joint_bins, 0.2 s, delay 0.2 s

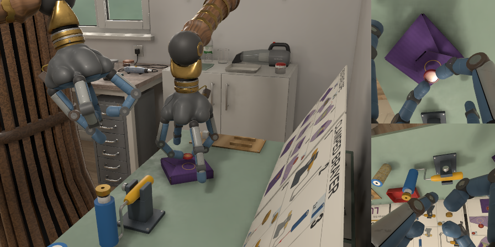R joints 78 71 -99 141 52 -93 20, 525 -315 203, 34 -6 -94, 72 66 21, 15, tips 0 0 179, 34 0 133, 0 34 132, -34 0 132. L joints 15 83 -113 99 79 -68 -49, 582 -60 58, 0 0 -100, 71 70 0, 22, tips 0 20 163, 116 0 177, 0 -22 163, -116 0 177. Torso joints 414. Base. Camera 1005 -828 475, -46 82 -35, 88 48 -2

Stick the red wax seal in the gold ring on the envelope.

128 128 128 128 128 128 128 19 128 128 128 128 128 128 128 128 128 128 128 128 127 125 126 125 125 130 127 9 128 128 128 128 128 128 128 128 128 128 128 128 128 128 128 128
